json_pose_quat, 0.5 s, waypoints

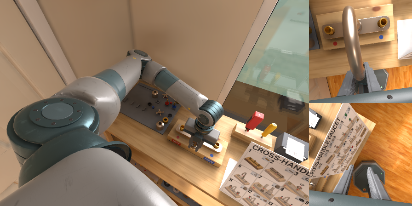R 463 -277 406, 0 0 -100, -82 -58 -1, 40. L 444 151 174, 0 0 -100, 26 -97 0, 23. Base. Head 47 48. Camera 109 57 816, 45 49 -75, 73 -68 0
{"right": {"position": [0.463, -0.277, 0.406], "rotation": [0.002, -0.888, 0.460, -0.002], "gripper": 0.040}, "left": {"position": [0.444, 0.151, 0.174], "rotation": [0.001, -0.991, -0.132, 0.000], "gripper": 0.023}, "base": [0.000, 0.000, 0.000], "head": [0.825, 0.840]}

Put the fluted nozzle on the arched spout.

{"left": {"position": [0.446, 0.151, 0.177], "rotation": [0.002, -0.996, -0.085, 0.000], "gripper": 0.012}, "base": [0.000, 0.000, 0.001]}
